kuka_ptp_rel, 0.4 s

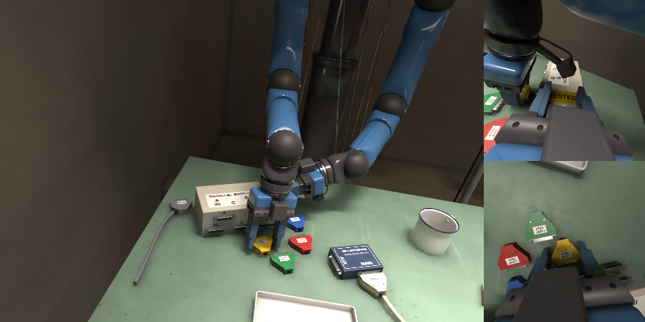R joints -1 40 53 -4 -81 -21, 704 -223 25, 22 -6 -97, 36 -92 14, 55. L joints -28 24 63 74 -44 -81, 584 -219 91, 32 -92 -23, -94 -33 0, 50. Torso joints 673. Camera 1300 -272 584, -86 -3 -51, -9 99 10

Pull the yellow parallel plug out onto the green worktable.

R: PTP_REL {A1 0.00, A2 -0.24, A3 -0.02, A4 0.14, A5 0.39, A6 0.14}
R: GRIP(67.6)
L: PTP_REL {A1 0.02, A2 -0.05, A3 0.09, A4 -0.01, A5 -0.02, A6 0.03}
